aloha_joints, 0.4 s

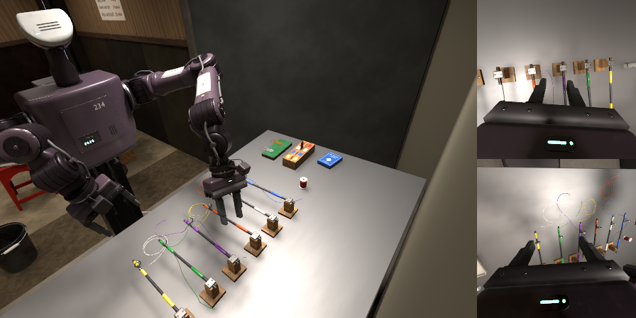R joints 116 50 -103 113 -71 26 -22, 450 -118 1061, 0 35 -94, -1 94 35, 90. L joints 107 27 -110 77 -58 10 137, 653 91 1014, 33 -23 -92, -17 -97 18, 41. Torso joints 728. Base. Camera 1033 -230 1545, -59 58 -57, 74 67 -9
[1.870, 0.464, -1.919, 1.350, -1.014, 0.180, 2.389, 0.37, 2.016, 0.869, -1.791, 1.969, -1.233, 0.458, -0.380, 0.82, 0.728, 0.000, 0.000, 0.000]

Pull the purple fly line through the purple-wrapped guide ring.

[1.936, 0.631, -1.800, 1.508, -1.215, 0.440, 2.526, 0.82, 2.015, 0.868, -1.792, 1.968, -1.232, 0.457, -0.381, 0.82, 0.728, 0.000, 0.000, 0.000]
